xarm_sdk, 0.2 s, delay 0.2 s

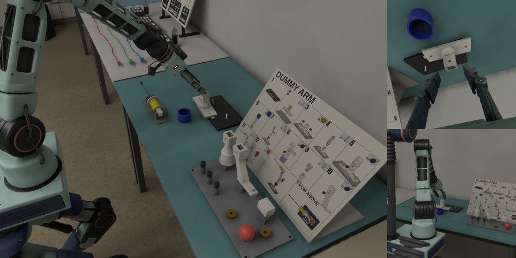R 619 180 120, 64 -4 -77, 7 100 0, 56. Base. Camera 203 -707 716, 32 70 -64, 91 -41 0
arm.set_servo_cartesian([618.8, 179.6, 120.5, 179.7, 39.7, 175.5])
arm.set_gripper_position(345)
base.move(0.0, 0.0, 0.0)

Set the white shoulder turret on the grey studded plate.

arm.set_servo_cartesian([609.1, 180.6, 112.5, 179.8, 39.4, 175.5])
base.move(0.1, 0.1, 0.0)
